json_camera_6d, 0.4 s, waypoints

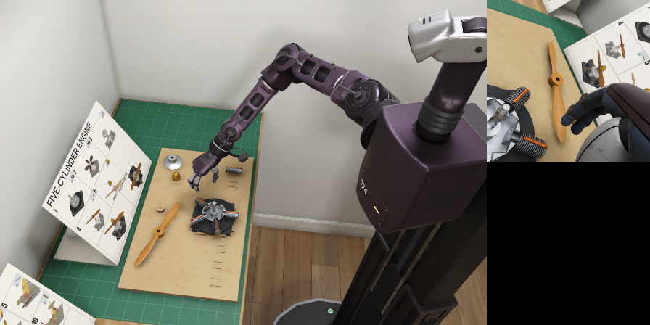R -119 65 1382, -6 68 73, -84 35 -40, 50, tips 12 8 105, 20 70 105, 5 71 105, -8 34 55, -18 33 50. Base. Camera 1179, 5 -68 -73
{"arm": {"position": [-0.119, 0.065, 1.382], "rotation": [0.532, 0.646, -0.548, -0.844, 0.355, -0.401], "gripper": 0.050, "thumb": [0.012, 0.008, 0.105], "index": [0.020, 0.070, 0.105], "middle": [0.005, 0.071, 0.105], "ring": [-0.008, 0.034, 0.055], "little": [-0.018, 0.033, 0.050]}, "base": [0.000, 0.000, 0.000]}

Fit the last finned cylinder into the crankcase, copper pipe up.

{"arm": {"position": [-0.104, 0.048, 1.399], "rotation": [0.162, 0.732, -0.661, -0.985, 0.077, -0.156], "gripper": 0.050, "thumb": [0.012, 0.008, 0.105], "index": [0.020, 0.071, 0.106], "middle": [0.005, 0.071, 0.105], "ring": [-0.008, 0.034, 0.054], "little": [-0.017, 0.033, 0.049]}, "base": [0.000, 0.000, 0.000]}
